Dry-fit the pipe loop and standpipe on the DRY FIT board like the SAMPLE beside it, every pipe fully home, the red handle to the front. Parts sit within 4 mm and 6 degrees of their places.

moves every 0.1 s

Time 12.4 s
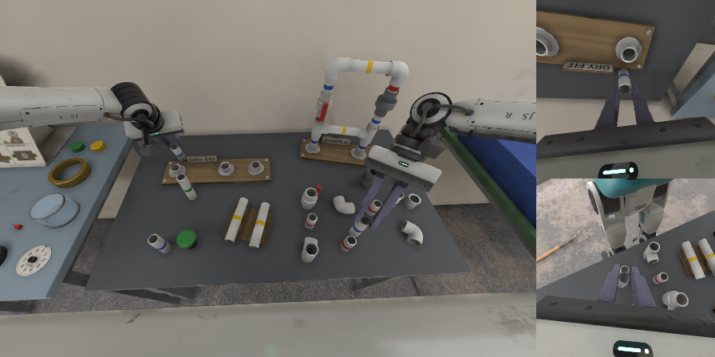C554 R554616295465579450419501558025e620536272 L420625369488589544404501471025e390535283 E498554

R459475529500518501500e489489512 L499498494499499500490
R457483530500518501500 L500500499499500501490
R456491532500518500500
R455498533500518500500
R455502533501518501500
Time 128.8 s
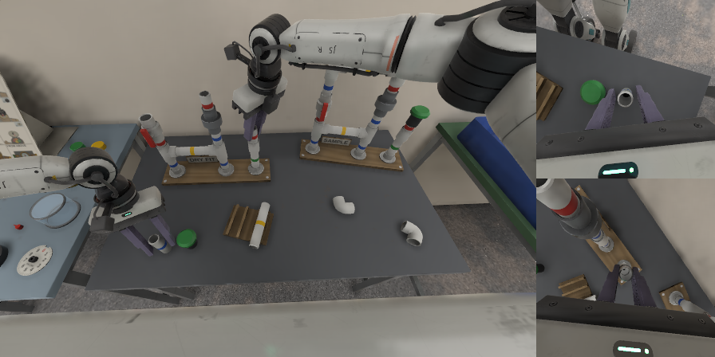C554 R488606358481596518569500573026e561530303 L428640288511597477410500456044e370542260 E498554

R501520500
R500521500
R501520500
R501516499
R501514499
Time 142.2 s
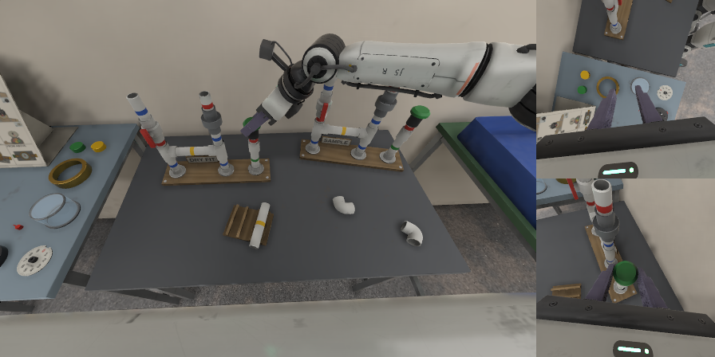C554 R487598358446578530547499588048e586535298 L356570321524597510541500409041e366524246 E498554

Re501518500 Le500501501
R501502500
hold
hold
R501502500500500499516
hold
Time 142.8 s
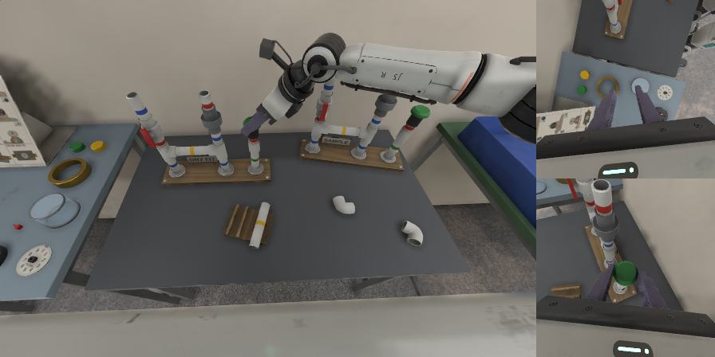C554 R487598359446578530547499588048e586540298 L356570321524597510541500409041e366524246 E498554

hold
R501502500499500500500
hold
hold
hold
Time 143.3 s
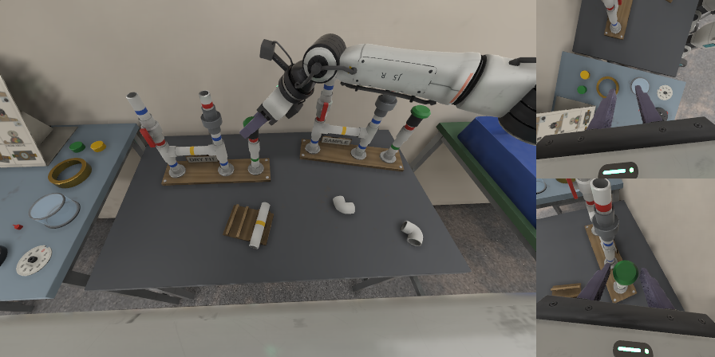C554 R487598358446579529547500588064e586540298 L356570321524597510541500409041e366524246 E498554

hold
hold
R499499500
R499498500
hold
R502496499 L504502500
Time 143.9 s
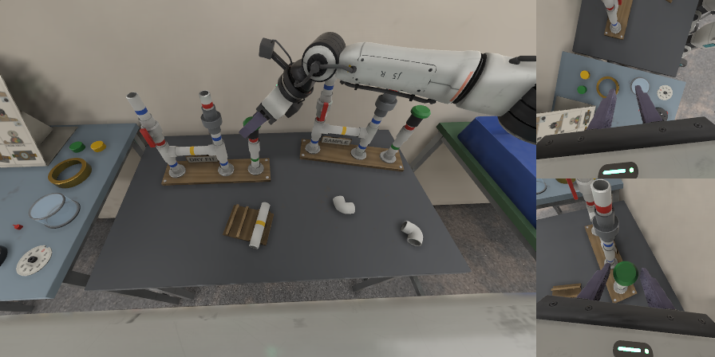C554 R487597358446579529547500588064e586540298 L356570321524597510541500409041e366524246 E498554

R508488496 L514506500500498501500
R516480492500501499500 L525510499499495502500
R522478489499503498500 L537514499498493503500
R527482487498507496500 L544517499498492503500
R534494484496511494500 L547519499498491503500
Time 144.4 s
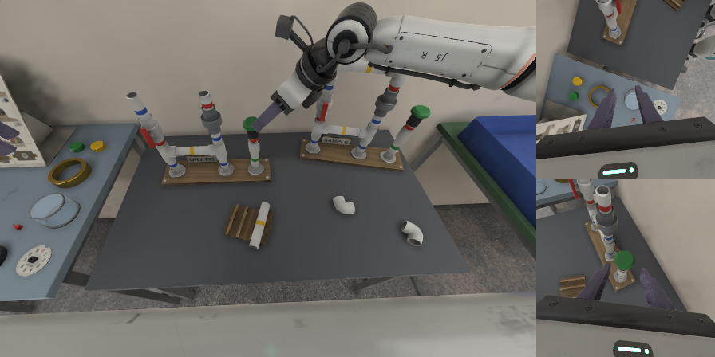C554 R498588353452581532554499584064e594533294 L374577320517598510551500414041e363528241 E498554

R538504482494514493500 L549519499498491503500e500499499
R539510482494516493500 L550519499498491503500
R539513482493516492500 L549519499498491503500
R539514481492515492500 L549520498497491502500
R538515481492515493500e513494490 L549520498497491502500
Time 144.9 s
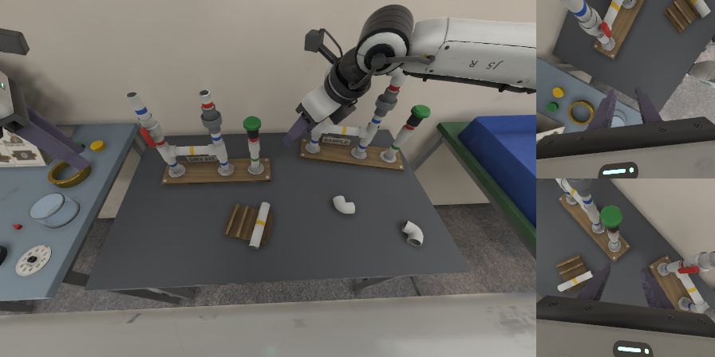C554 R520594342473591532576500565064e604529287 L401588319509599508565500424041e365527244 E498554

R538515481492515494500 L549520498497491503500
R537515481492515494500 L549519498497491503500
R537516480491515494500 L549519499497491502500
R537515480491516495500 L549519499497491502500e521490535
R537514480491516496500 L549519498497491502500e525490537
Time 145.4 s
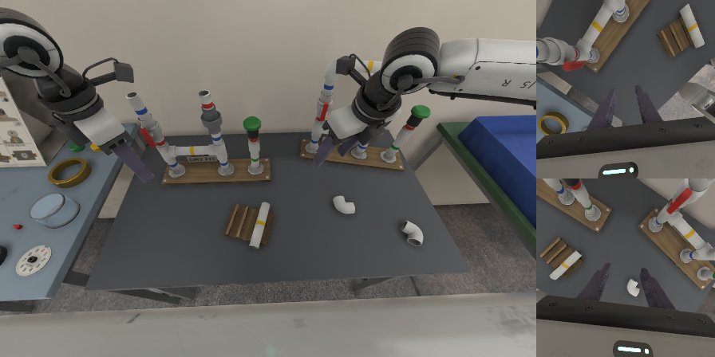C554 R538602332489597524591500542064e612529281 L426598318502600503576500435041e373522262 E498554

R537514480491515496500 L549519498497491502500e528493537
R536515479490515497500 L549520498497491502500
R536515479490515497500 L549519498496490502500
R536514479490515498500 L550518498496490501500
R536514479490516499500 L550519498497491501500
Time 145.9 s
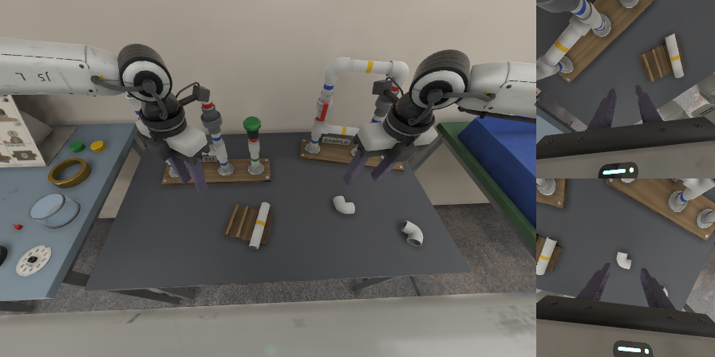C554 R560610319499600506599500511064e620532272 L456610316497600495587500451041e393521282 E498554

R535514479490516499500e514502481 L549519498497492501500
R535514479490515499500 L549519498497491501500
R534513480490515500500 L549520498496491501500e548510523
R534514479490515501500 L549521498496491501500
R534514480491516501500 L548523498497491501500
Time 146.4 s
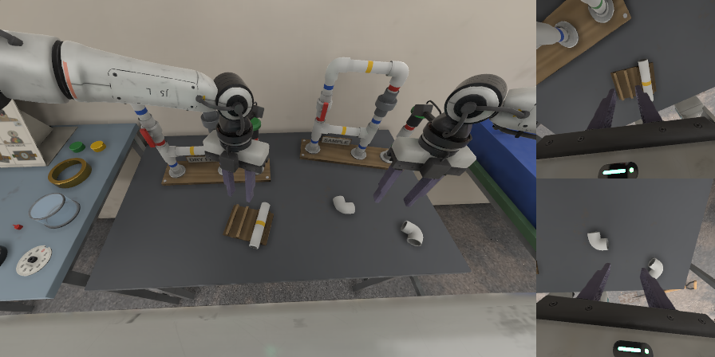C554 R580618307497599487598501480064e627535260 L484621315495599487594500467041e419527296 E498554

R533514479491516502500 L542525497497492501500
R532514479491515502500 L530526497498494501500
R532515479491515503500 L518523498499496500500
R530517480491515504500 L508513499
R527519482491514504500
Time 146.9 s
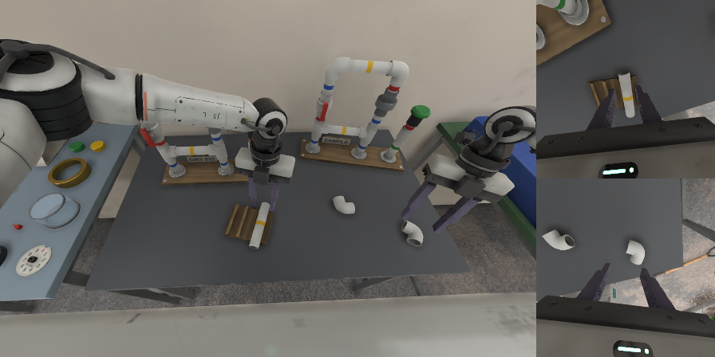C554 R597627296484595473588501452064e633539248 L496632313495598483597500475041e434537299 E498554

R520521485493512503500 L500499501
R512520489496509502500
R505512494498504501500
hold
R500500501
hold
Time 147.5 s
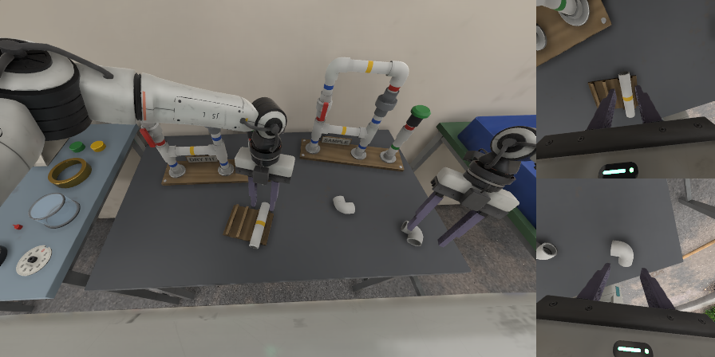C554 R601634292478593469582500443064e633541246 L496631314496599483597500475041e434536299 E498554

R499504500500500500486 L500504499
R496517497 L500516497
R495527495500501500500 L499526495
R496527496 L499525496
R497520497501501500500 L499518498
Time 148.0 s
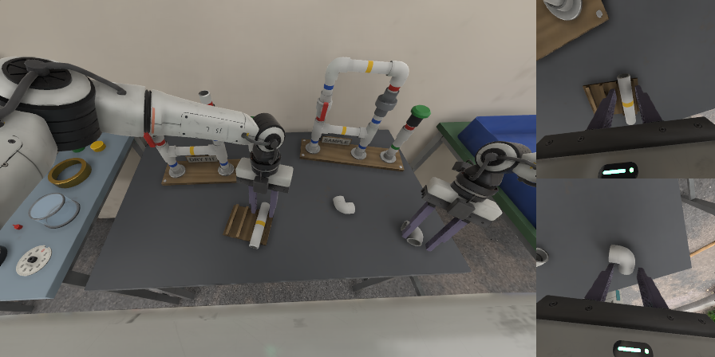C554 R600643290478592469582500442050e632543249 L495640312495598483597500475041e435541299 E498554

R498510499 L500510499500500500500
hold
hold
R500500499500500500460 L500499500500500500460
R500500499500500500460
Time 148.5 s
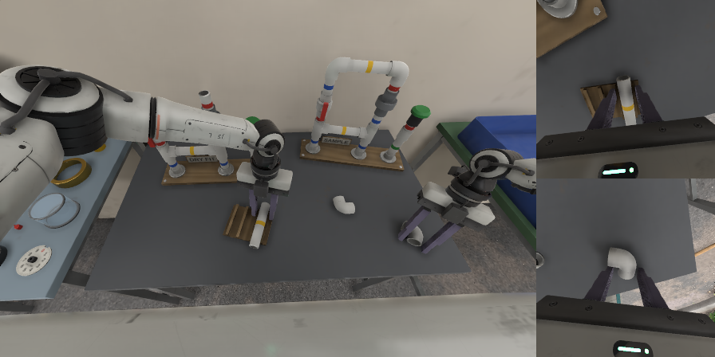C554 R599646290478593470581501442050e632543249 L495643312495598483597500475041e435543299 E498554

R500500500500501500460 L500500500
R500500500500501500460
R501500500500500500490
R500500500500499500490
R500500500499500500490
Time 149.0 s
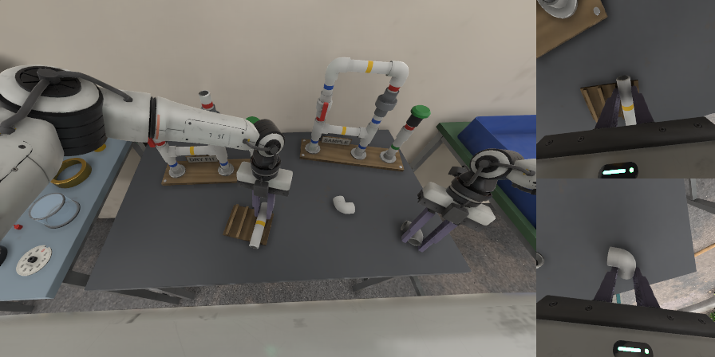C554 R599646290478593470581501442032e632543249 L495643312496598483597500475025e435543299 E498554

hold
R500500500500500500500
hold
hold
R499492501 L500493500
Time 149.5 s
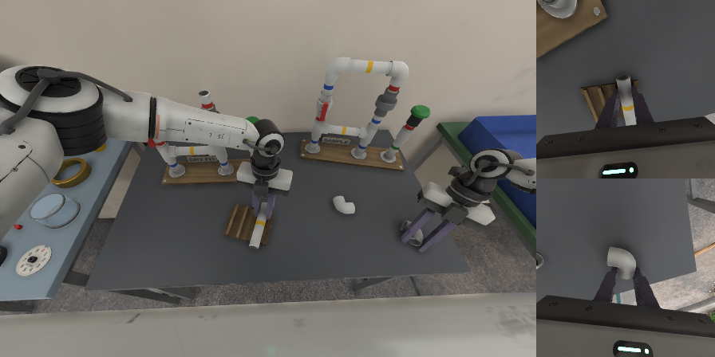C554 R599646290478593470581500442032e632543249 L495643312496598483597500475025e435543299 E498554

R497483501501499499500 L499483500
R486477504503497498500 L497478500500495500500
R472475507505495496500 L493479501500488500500
R462476510507493495500e498492510 L489482502499485500500
R456478511508492496500e494492518 L486483502499483500500
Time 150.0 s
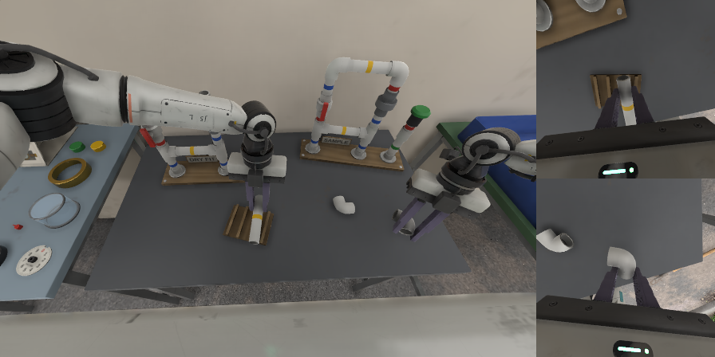C554 R586633294487596477586500449032e632540249 L492632312499598482600500492025e429536299 E498554

R454480511508492496500 L485483502500482500500
R453482511508492496500 L484483502500482500500
R452483512509492497500 L484484502500482500500
R452483512509492497500 L483485502499483500500
R452483512509492497500e475490538 L483485502499483501500
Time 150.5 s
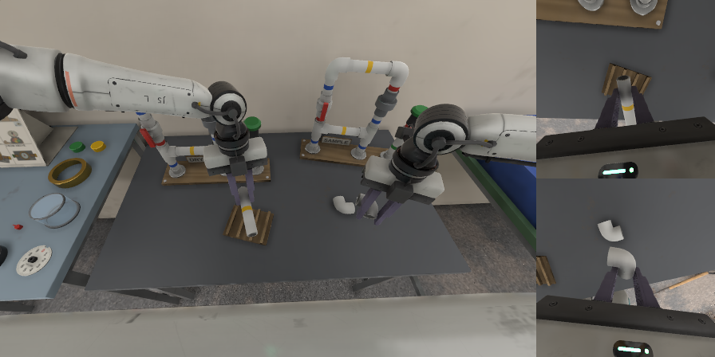C554 R560623300497600492593500463032e625537265 L482623314505598483596500527025e417530296 E498554

R452483512509492497500e471487539 L483485503500482501500
R452482512509492498500e467488537 L483486503500482500500
R451482513509492498500e465488535 L482486503500483500500
R451482512509491499500 L482486502499483500500
R451482513510491499500 L482486502499482500500
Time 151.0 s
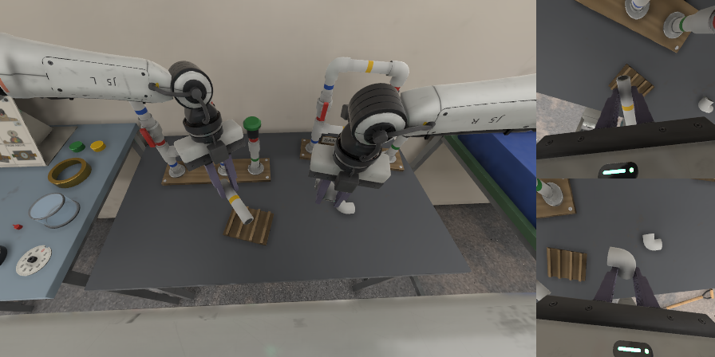C554 R533613307502600509598500479032e606530286 L473615315510598485581500558025e405524291 E498554

R451482513510492499500 L482486503500482501500e483487488
R451482512509492499500 L482486503500482501500
R451482512510492499500 L482486503499483500500
R450482512510492500500e454487514 L482486503500483500500
R451483512510492500500e455487510 L482486503500482500500
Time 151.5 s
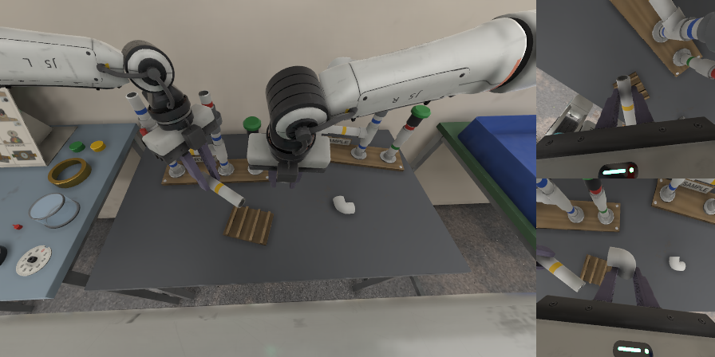C554 R505603315502596528600500494032e580524298 L463607317514598490557500582025e396518284 E498554

R451484511510492500500e455489507 L482486503500482501500
R455488508508493501500 L482486503499483501500
R463492505506495501500 L482485503499483500500
R477496502503497501500 L483485504500482500500
R491498501 L483485504500482500500
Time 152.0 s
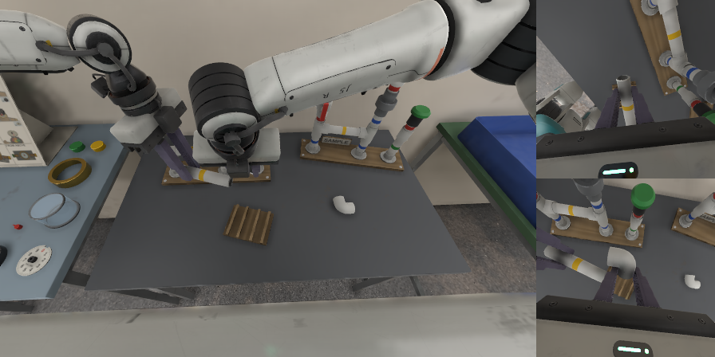C554 R486598318498592538600500504032e561521301 L453599319517598495525501597025e387515276 E498554

L483485504500483500500
L484484504500483501500
L490485503500485501500
L499487503500488500500
L503492502499493500500
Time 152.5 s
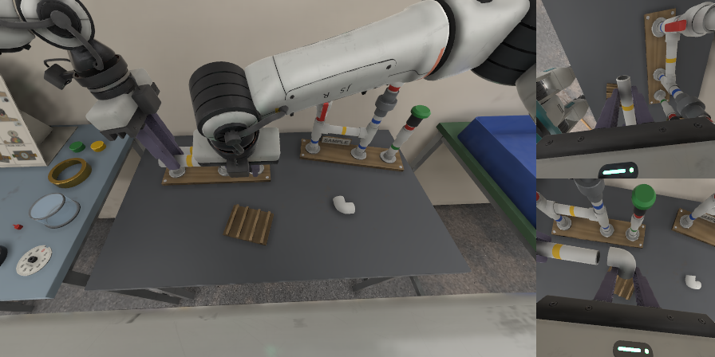C554 R486598318498592538600501504032e561521301 L448591321517599499498501600025e383512270 E498554

hold
L501500501500500500500
hold
L500500500
L502500501500501499500
L506501503500501498500
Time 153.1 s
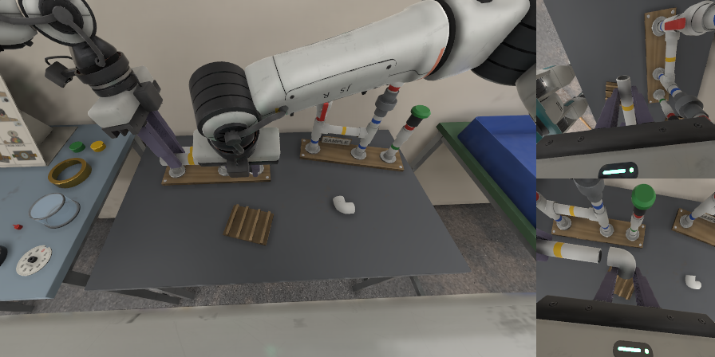C554 R486598318498592538600501504032e561521301 L449591322517598499498501600025e384512270 E498554

L508501503500501498500
L507500502
L507500501
L509500500
L510500500
